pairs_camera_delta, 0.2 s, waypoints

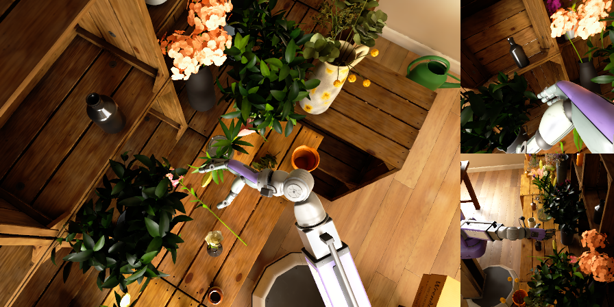R -49 89 952, -79 53 32, -47 -85 24, 93, tips 15 -6 122, 21 101 120, 4 102 123, -12 102 119, -28 98 100. Camera 1344, 1 -26 -97

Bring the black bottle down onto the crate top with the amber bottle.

position x=-28 y=-42 z=-25 rotation rx=-0.1 ry=+1.5 rz=+7.7 thumb thumb_x=+0 thumb_y=+0 thumb_z=+0 index index_x=+0 index_y=+0 index_z=+0 middle middle_x=+0 middle_y=+0 middle_z=+0 ring ring_x=+0 ring_y=+1 ring_z=+0 little little_x=+0 little_y=+0 little_z=+0
